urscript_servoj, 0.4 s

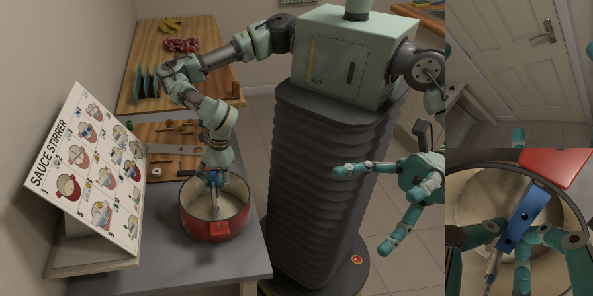R joints 72 36 -85 117 -149 117 85, 434 -156 98, 6 -8 -100, -72 69 -10, 13, tips 0 -22 146, 6 9 142, -6 9 143. L joints 18 48 7 139 63 -67 136, 518 287 394, 94 -34 -7, -33 -94 7, 142, tips 0 82 147, 71 -41 147, -71 -41 147. Torso joints 405. Base. Camera 926 350 788, -57 -54 -62, -67 74 -3
servoj([1.2602, 0.6308, -1.4866, 2.0415, -2.5976, 2.0355, 1.4785]) # right
rq_move(232) # right
set_thumb([0.000, -0.022, 0.146]) # right
set_index([0.006, 0.009, 0.142]) # right
set_middle([-0.006, 0.009, 0.143]) # right
servoj([0.3219, 0.8435, 0.1189, 2.4252, 1.1050, -1.1780, 2.3698]) # left
rq_move(0) # left
set_thumb([0.000, 0.082, 0.147]) # left
set_index([0.071, -0.041, 0.147]) # left
set_middle([-0.071, -0.041, 0.147]) # left
set_torso([0.405])
set_base([0.000, 0.000, 0.0000])

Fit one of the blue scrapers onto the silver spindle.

servoj([1.2325, 0.6291, -1.5152, 2.0224, -2.6202, 1.9965, 1.4445]) # right
rq_move(255) # right
set_thumb([0.000, -0.004, 0.139]) # right
set_index([-0.003, -0.001, 0.135]) # right
set_middle([0.004, -0.002, 0.135]) # right
set_base([0.000, 0.000, 0.0002])
